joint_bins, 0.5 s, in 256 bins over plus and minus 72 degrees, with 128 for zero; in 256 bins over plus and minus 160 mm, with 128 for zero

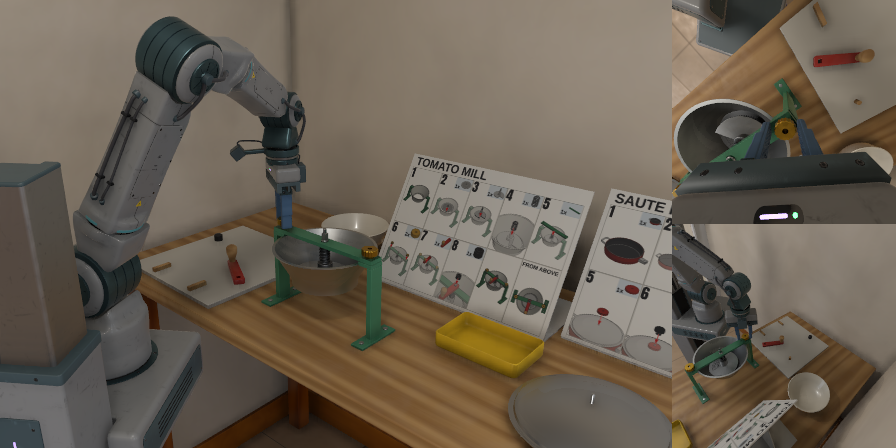R joints -78 -25 -101 115 -28 63 56, 381 -248 186, 0 0 -100, 91 40 0, 37. Torso joints 429. Camera -849 -505 656, 93 11 -36, 12 -99 0

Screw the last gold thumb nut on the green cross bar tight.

130 101 150 128 102 146 40 85 128
